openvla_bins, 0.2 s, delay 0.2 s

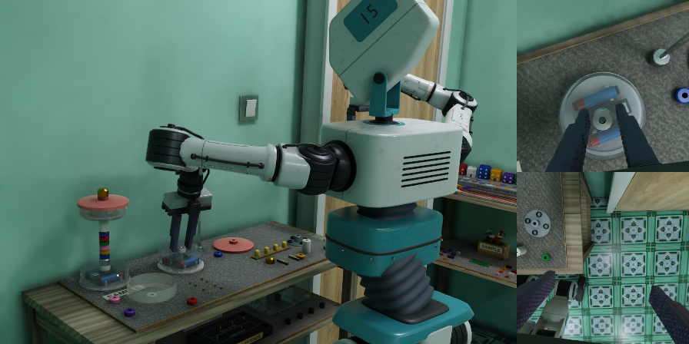R 348 -82 1870, -4 98 21, 81 -10 58, 128. L -218 206 1610, -19 89 41, 81 -10 58, 36. Base. Camera 621, 3 -98 -21

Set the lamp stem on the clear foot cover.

128 128 128 128 128 128 255 128 128 128 128 128 128 71 128 128 128
